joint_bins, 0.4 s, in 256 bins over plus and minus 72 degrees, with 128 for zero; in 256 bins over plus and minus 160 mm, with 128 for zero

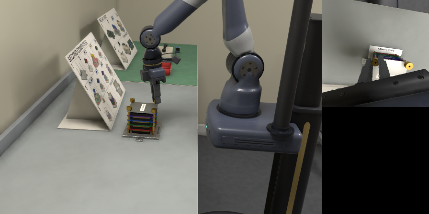R joints -9 23 111 2 53 -17, 361 55 111, -14 1 -99, -41 91 7, 16. Torso joints 537. Base. Camera 263 1322 605, 6 -92 -38, -100 -8 4

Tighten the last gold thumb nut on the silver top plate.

128 128 128 129 128 219 20 128 128 128 128
